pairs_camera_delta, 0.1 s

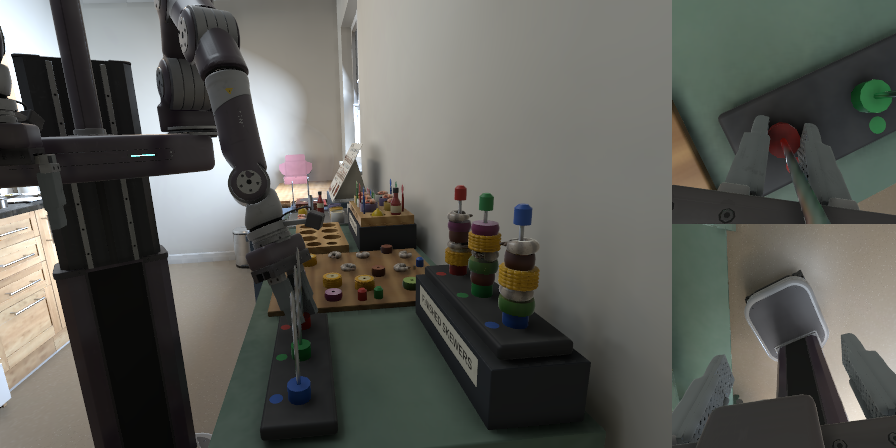R -420 0 464, 4 97 23, -94 12 -32, 94. L -56 144 591, 38 93 1, -51 22 -83, 27. Base. Camera 317, -4 -97 -23

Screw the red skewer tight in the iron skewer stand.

R: position x=+0 y=+0 z=+0 rotation rx=+0.0 ry=+0.0 rz=+0.1 | L: position x=-1 y=+3 z=+0 rotation rx=+0.2 ry=+0.8 rz=+0.9 grip=-27 | base forward=+0 left=+0 turn_left=+0.0
